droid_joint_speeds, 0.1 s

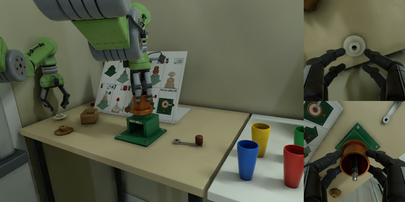R joints -21 -32 84 52 132 132 -65, 426 -64 942, 0 0 -100, -80 -60 0, 46, tips 18 -31 146, 18 31 146, -18 32 147, -18 -32 147. L joints 26 -4 38 68 46 -128 -12, 455 382 858, 0 0 -100, -85 52 0, 36, tips 18 26 147, 18 -26 147, -18 -26 147, -18 26 147. Torso joints 783. Base. Camera -251 -428 1160, 86 41 -30, 42 -91 -6

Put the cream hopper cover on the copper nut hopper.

[0.00, 0.00, -0.01, 0.01, 0.00, 0.01, -0.01, 0.68, 0.000, 0.019, 0.000, 0.000, 0.023, 0.000, 0.000, 0.051, 0.000, 0.000, 0.016, 0.000, 0.00, 0.00, 0.00, 0.00, 0.00, 0.00, 0.00, 0.72, 0.000, 0.000, 0.000, 0.000, 0.000, 0.000, 0.000, 0.000, 0.000, 0.000, 0.000, 0.000, 0.000, 0.000, 0.000, 0.00]
